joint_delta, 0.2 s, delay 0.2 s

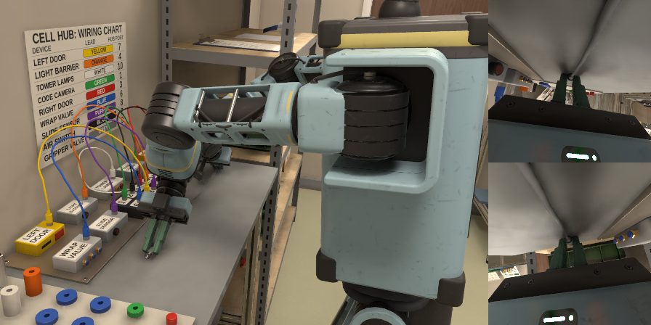R joints 89 24 -125 74 57 -89 -37, 519 -351 15, 16 -75 -64, 98 21 0, 12. L joints 90 -1 -130 67 91 -100 -9, 420 167 15, -14 76 -64, -98 -18 0, 12. Torso joints 519. Base. Camera -64 846 546, 35 -86 -36, -91 -40 6

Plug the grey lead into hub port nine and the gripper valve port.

R575566549599538457543488 L599566545637541504591488 B500500500
